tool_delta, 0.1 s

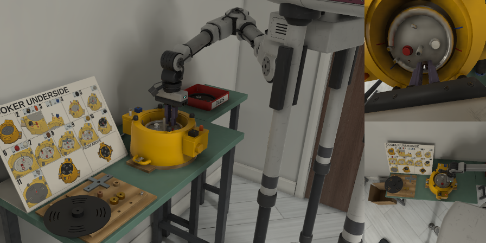R -18 578 1301, 1 100 0, -83 1 55, 15. Base. Camera 1447, 2 41 91, 100 -4 0

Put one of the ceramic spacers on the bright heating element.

R500500503500500500486 B500500500
